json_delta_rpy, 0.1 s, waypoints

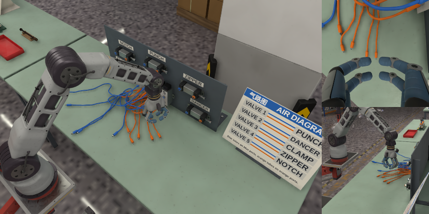R 849 -192 124, -3 -7 -100, 93 -38 0, 14, tips 19 -15 131, 18 15 131, -18 15 131, -18 -15 131. Base. Camera 278 -740 1089, 50 45 -74, 65 -76 -2

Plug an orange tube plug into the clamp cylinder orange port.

{"arm": {"position": {"x": 0.3, "y": -0.3, "z": 0.6}, "rotation": {"roll": -0.4, "pitch": -0.1, "yaw": 0.0}, "thumb": {"thumb_x": 0.0, "thumb_y": -0.5, "thumb_z": 0.3}, "index": {"index_x": 0.0, "index_y": -0.1, "index_z": 0.1}, "middle": {"middle_x": 0.0, "middle_y": 0.5, "middle_z": 0.2}, "ring": {"ring_x": 0.0, "ring_y": -1.5, "ring_z": -0.4}}, "base": {"forward": 0.6, "left": 0.0, "turn_left": 0.0}}
